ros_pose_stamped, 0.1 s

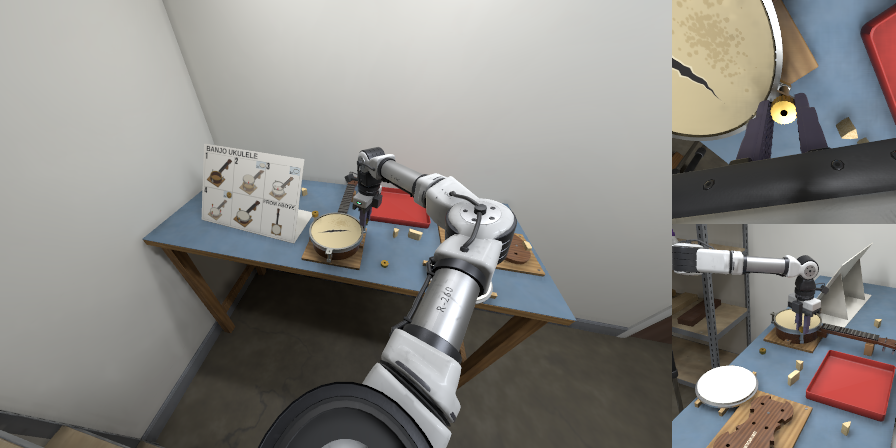R 861 -38 90, 0 0 -100, 88 -48 0, 22. Base. Camera 253 8 599, 75 7 -66, 9 -100 0
pose: {position: {x: 0.8606, y: -0.0376, z: 0.0902}, orientation: {x: -0.860, y: -0.511, z: 0.000, w: 0.001}}
gripper: {position: 0.0224}
base: {forward: 0.0000, left: 0.0000, turn_left: 0.000}

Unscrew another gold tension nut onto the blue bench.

pose: {position: {x: 0.8608, y: -0.0377, z: 0.0880}, orientation: {x: -0.801, y: -0.598, z: 0.000, w: 0.001}}
gripper: {position: 0.0002}
base: {forward: -0.0001, left: -0.0001, turn_left: 0.000}
